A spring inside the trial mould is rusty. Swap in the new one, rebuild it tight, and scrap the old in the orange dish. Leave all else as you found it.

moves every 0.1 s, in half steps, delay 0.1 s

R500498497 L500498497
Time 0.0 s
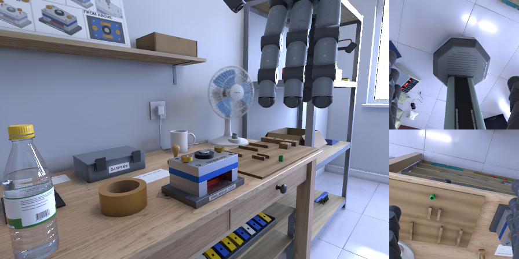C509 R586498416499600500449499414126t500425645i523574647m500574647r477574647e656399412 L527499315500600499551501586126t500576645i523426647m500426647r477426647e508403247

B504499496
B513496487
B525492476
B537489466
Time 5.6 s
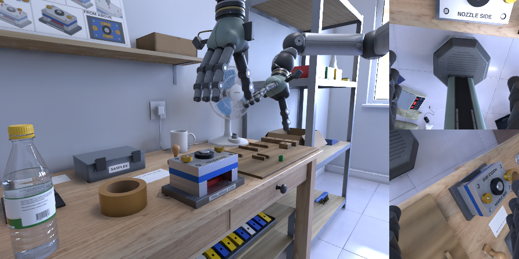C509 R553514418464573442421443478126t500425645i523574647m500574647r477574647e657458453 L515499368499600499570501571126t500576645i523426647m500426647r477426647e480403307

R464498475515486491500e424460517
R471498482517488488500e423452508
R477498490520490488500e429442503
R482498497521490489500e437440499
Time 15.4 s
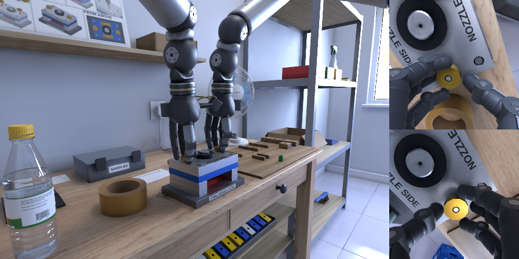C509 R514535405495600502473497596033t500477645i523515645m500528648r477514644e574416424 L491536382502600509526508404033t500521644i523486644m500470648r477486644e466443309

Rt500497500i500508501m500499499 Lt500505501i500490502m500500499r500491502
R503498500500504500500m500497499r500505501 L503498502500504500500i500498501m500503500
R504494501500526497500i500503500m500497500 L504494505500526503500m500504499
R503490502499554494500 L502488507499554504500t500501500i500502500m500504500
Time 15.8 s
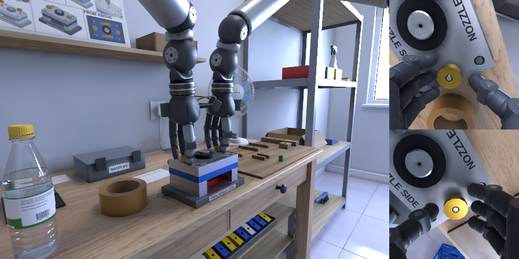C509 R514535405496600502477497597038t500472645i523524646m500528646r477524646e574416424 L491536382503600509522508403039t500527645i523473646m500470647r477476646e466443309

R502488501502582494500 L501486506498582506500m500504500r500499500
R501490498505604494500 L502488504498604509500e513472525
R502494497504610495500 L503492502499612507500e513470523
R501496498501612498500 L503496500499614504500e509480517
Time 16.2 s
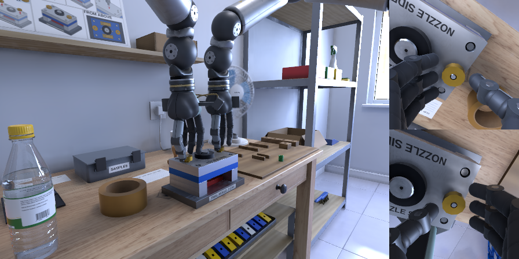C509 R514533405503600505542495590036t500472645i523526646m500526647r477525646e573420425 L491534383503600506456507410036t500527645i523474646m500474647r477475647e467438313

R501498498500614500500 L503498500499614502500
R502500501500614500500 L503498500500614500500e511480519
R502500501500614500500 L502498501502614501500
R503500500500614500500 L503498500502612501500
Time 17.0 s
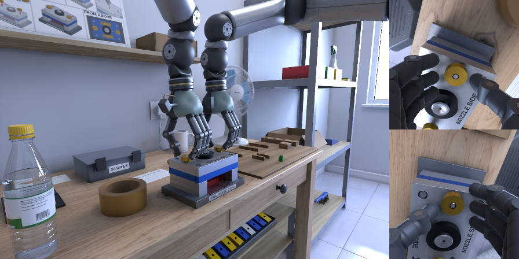C509 R514533406505600496583494444036t500472645i523526646m500526647r477525646e575434433 L491534383505600497418506557035t500527645i523474646m500474647r477475647e472428320

R503498500500616500500e513518515 L504498498499614502500
R504500501500614500500e511508511 L503498500502616501500
R504498501501614498500 L504500498503616500500e510490513
R504498498500614500500t500501500i500499500m500498500r500499500e510520513 L502498497502614501500t500499500i500501500m500501500r500501500e505498509
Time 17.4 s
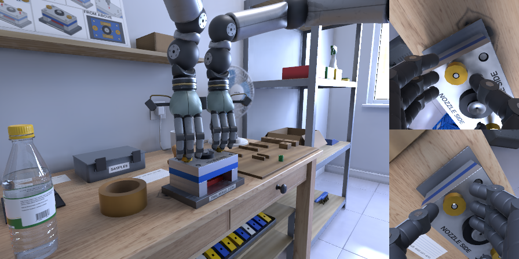C509 R514532406500600495511495401036t500472645i523526646m500526647r477525646e578436436 L491534383500600494492506599035t500527645i523474646m500474647r477475647e477422325

R503504500502614501500t500505500i500496500m500495500r500496500e508510509 L502504497502614501500t500495500i500504500m500505500r500505500e504504508
R504508501500612500500t500508500i500492500m500491500r500492500e504510505 L503508500502612501500t500492500i500508500m500508500r500508500e501510506
R503508500500598500500t500510500i500490500m500495500r500490500e500502500 L501510498500596500500t500490500i500510500e499508504
R503510500500572500500t500505500i500496500m500499500r500496500e497500498 L501508498500570500500t500495500i500504500m500505500r500505500e493516499
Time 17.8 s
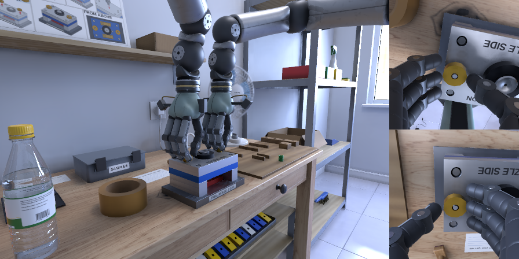C509 R514534406496600496432494427027t500477645i523521646m500522647r477521646e580438439 L491535383496600496569506572026t500523645i523479646m500479647r477480647e478422326

R506506502500518500500t500502500i500496500m500500499r500496500 L503506500500518500500t500501500i500505500m500500499r500505500e490524500
R506504505500460500500t500507497i500498499m500492498r500497499 L504504501500460500500t500492497i500503499m500506498r500503499
R502500504500418500500t500517493i500492497m500486496r500492497 L503502502500418500500t500482492i500507497m500511496r500507497
R502500501500396500500t500524488i500489495m500481494r500489495 L502498504500396500500t500473487i500511495m500516494r500511495
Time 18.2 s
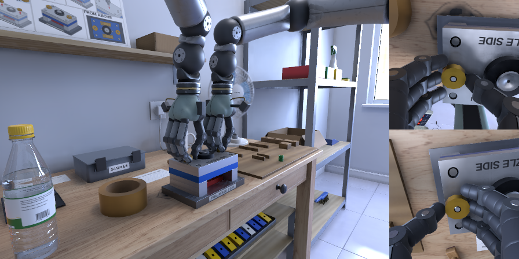C509 R514535407496600496434494426024t500482644i523516646m500524647r477515646e581437438 L491536384496600496568506573024t500520645i523485646m500479647r477485646e476425326

R500498500500390500500m500481494 L499498502498390499500t500476488m500517494
R497498498500388500500t500520490i500493498m500478493r500494498 L497498498498390499500t500478490m500520494e492522497
R498496493500388500500t500519491i500497500m500477493 L496496495500388500500i500502500m500523492
R499496492500386500500 L496496492500386500500i500502500m500523493r500501500e488520486
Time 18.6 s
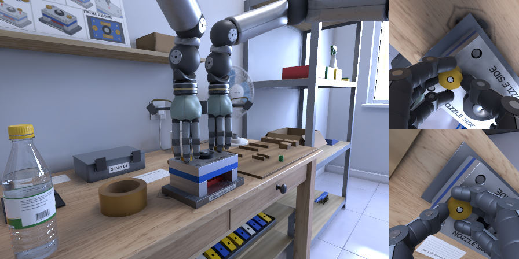C509 R513535408500600494510494401022t500486643i523506642m500525647r477505642e578433435 L491536385501600494492506600021t500516643i523494642m500477647r477495642e474431325

R501496493500384500500t500518492m500476493 L496498492498386499500e487524485
R502496491500384500500 L497498490498386499500e485528481
R502496491502386501500t500517493i500501501m500478494r500500501 L500498490500386500500t500480491m500522493e486526479
R503496492502386501500t500516493m500479494r500501501 L500498490499386502500t500481492i500499501m500521493e491508483
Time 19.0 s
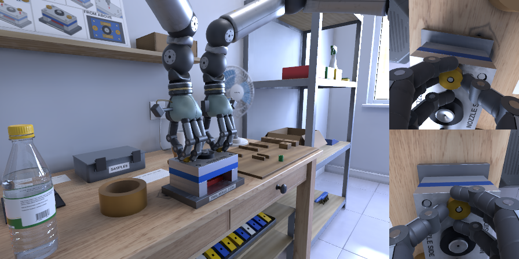C509 R513535407504600496582494443022t500485643i523505642m500525648r477504642e573426429 L490536385505600497419506558021t500516643i523495642m500477647r477495642e471436321

R506496492500386500500t500514494i500502501m500480494r500502501 L501498488498386499500e490506480
R508498493500386500500t500512495i500503501m500483495r500503501e487488477 L503498490498386499500t500483493r500499501e488516480
R508498493500386500500t500511495i500503501m500484495r500503501e493496489 L504498488498388499500t500484493i500499500e490524480
R508498496500386500500t500510496i500503501m500483495r500503501e496500495 L506498489498388499500t500485493i500498500m500520493r500498501e491524483
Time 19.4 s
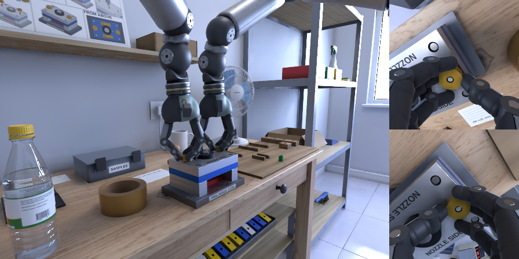C509 R513535405506600501596494526022t500485644i523507643m500524648r477506643e570420422 L490536384506600502403506475022t500516644i523494643m500476647r477495642e468438316

R508498496502386501500m500484495e500502500 L507498491497386500500t500487495i500498501m500520494r500498501e495514491
R510498497500384503500e502496501 L508498493497386500500i500498501e499508494
R510498500498386503500t500511495m500483495e511496511 L508498493500388497500t500488495e498496493
R509498502496386505500t500510496m500486496e518494516 L509498495503386492500t500489496i500501500m500518495r500501500e495500486
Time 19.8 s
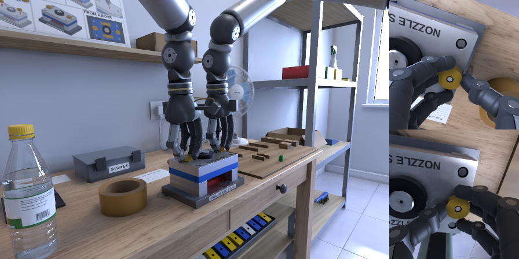C509 R514535405502600505542495590022t500484644i523509644m500524648r477509644e570419422 L490536383503600505456506410022t500516644i523493643m500476647r477493643e467441313

R509498502497400508500t500504499m500494499 L508498496503400492500t500495498i500501500m500508498r500501500e494512485
R508496503498422506500t500501500m500501500 L507498498502422494500t500501500i500500499m500501500r500500499e496514492
R506498502499454504500t500499500 L506498499500454497500i500499500m500499500r500499500
R504498501499482502500i500501500m500501500r500501500 L504498498498482499500t500501500i500498500r500498500
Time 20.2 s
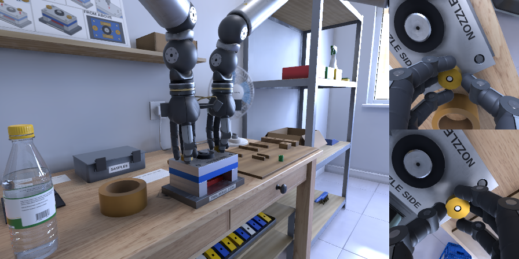C509 R515535405496600502477497597025t500482645i523509644m500525648r477509644e574416424 L491536382502600510522509403024t500517644i523493643m500474648r477494643e466442310

R502498501t500499499i500502500m500501500r500502500 Lt500501500r500498501
Rt500498499i500504500m500502500r500503500 Lt500503500i500497501m500499500r500497501
Rt500494499i500509501m500505499r500509501 Lt500507500i500491501m500496499r500491501
Rt500491500i500513502m500505499r500513502 Lt500509500i500486502m500494498r500486502
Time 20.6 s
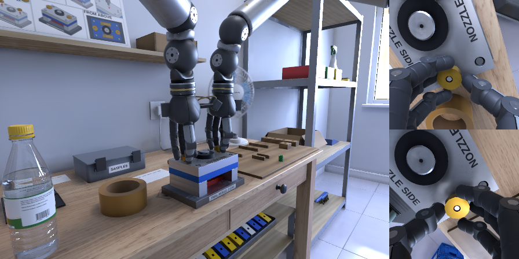C509 R515535405496600502473497596029t500480644i523512644m500527648r477511644e574415424 L491536382502600509526508404028t500519644i523491643m500473648r477491644e466443310

Ri500511502m500502499r500512502 Li500484503m500496499r500486503
Rt500495501i500508502m500499500r500509502 Lt500505501i500489502m500499500r500490502
R503498500500502500500t500498501m500498500 L502498501500502500500i500495501m500502500
R502494501501524498500m500497500 L502494504502524501500m500503500r500497500
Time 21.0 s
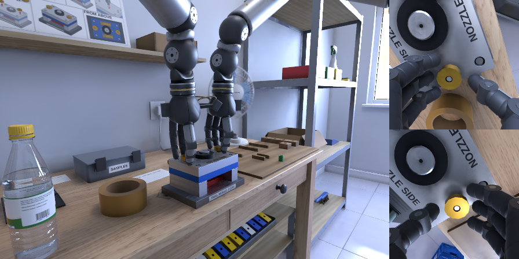C509 R515535405496600502473497596039t500473645i523524646m500529647r477524646e574415424 L491536382502600509526508404040t500526645i523475646m500469647r477477646e466443310

R500490503501552498500m500497500 L501488506502552504500m500504500
R499490502502580494500i500501500r500501500 L502486504498580506500m500504500
R500490500503602492500 L503488502495602509500e512474527
R501492498504612495500 L503492502497612508500e512472524
